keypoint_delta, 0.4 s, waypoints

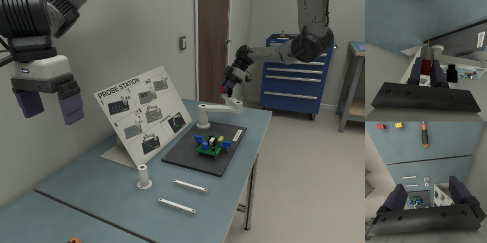R -256 177 421, 0 100 0, -93 0 37, 94. L 187 370 1086, -54 82 -19, 33 0 -94, 22. Base. Camera 523, -2 44 90, 100 4 0

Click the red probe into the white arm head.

R500500500 L500499500506500483494500517 B500500500
